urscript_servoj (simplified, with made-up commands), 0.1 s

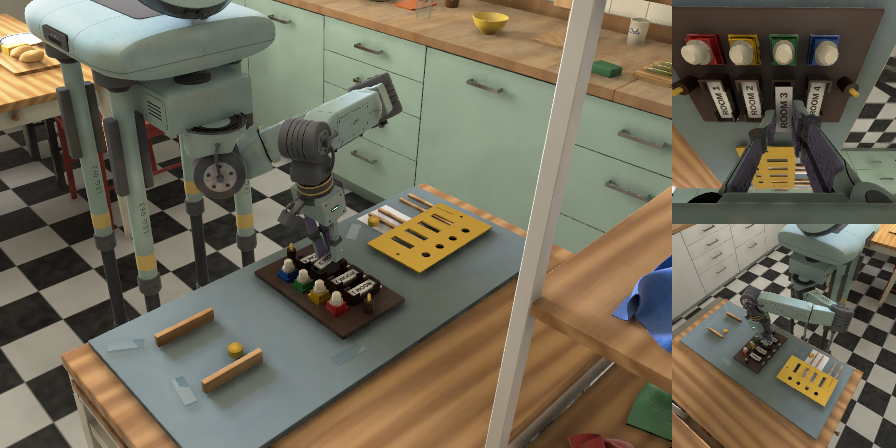R joints -61 110 67 124 66 109 22, 573 12 82, 0 24 -97, -100 -1 0, 19. Torso joints 568. Base. Camera 1330 -679 770, -62 58 -53, 67 74 1
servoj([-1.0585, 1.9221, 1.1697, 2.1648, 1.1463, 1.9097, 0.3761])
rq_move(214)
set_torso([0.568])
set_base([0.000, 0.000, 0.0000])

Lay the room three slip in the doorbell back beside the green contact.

servoj([-1.0586, 1.9139, 1.1829, 2.1758, 1.1582, 1.9004, 0.3717])
rq_move(234)
